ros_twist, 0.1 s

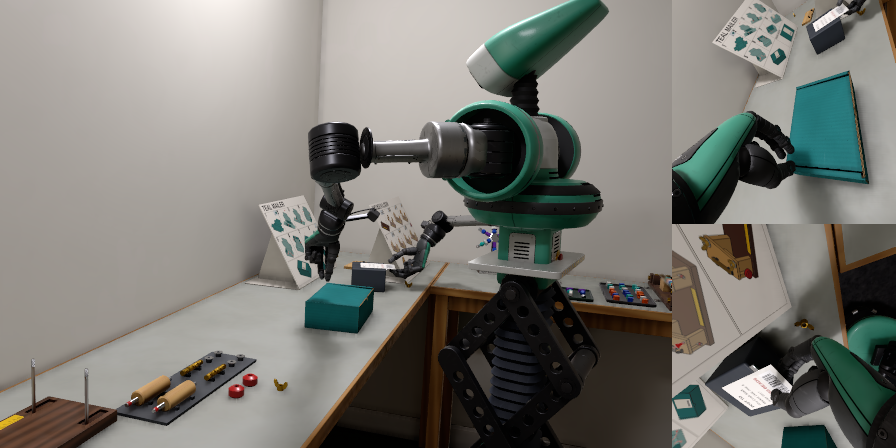R 521 -469 877, 69 67 -27, -19 -18 -96, 18, tips 15 29 124, 24 62 125, 6 61 125, -10 40 66, -21 40 59. L 461 57 943, 1 -3 -100, -75 67 -3, 8, tips 15 -36 124, 24 -58 126, 6 -59 126, -10 -40 66, -21 -39 60. Base. Camera -356 1412 1292, 50 -85 -14, -86 -51 5

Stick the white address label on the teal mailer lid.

right_twist: {linear: {x: 0.000, y: 0.000, z: 0.000}, angular: {x: 0.00, y: 0.00, z: 0.00}}
right_gripper: {position: 0.009}
right_thumb: {thumb_x: 0.000, thumb_y: 0.000, thumb_z: 0.000}
right_index: {index_x: 0.000, index_y: -0.015, index_z: 0.000}
right_middle: {middle_x: 0.000, middle_y: -0.015, middle_z: 0.000}
right_ring: {ring_x: 0.000, ring_y: 0.000, ring_z: 0.000}
right_little: {little_x: 0.000, little_y: 0.000, little_z: 0.000}
left_twist: {linear: {x: 0.000, y: 0.000, z: 0.000}, angular: {x: 0.00, y: 0.00, z: 0.00}}
left_gripper: {position: 0.008}
left_thumb: {thumb_x: 0.000, thumb_y: 0.000, thumb_z: 0.000}
left_index: {index_x: 0.000, index_y: 0.000, index_z: 0.000}
left_middle: {middle_x: 0.000, middle_y: 0.000, middle_z: 0.000}
left_ring: {ring_x: 0.000, ring_y: 0.000, ring_z: 0.000}
left_little: {little_x: 0.000, little_y: 0.000, little_z: 0.000}
cmd_vel: {linear: {x: 0.000, y: 0.000}, angular: {z: 0.00}}
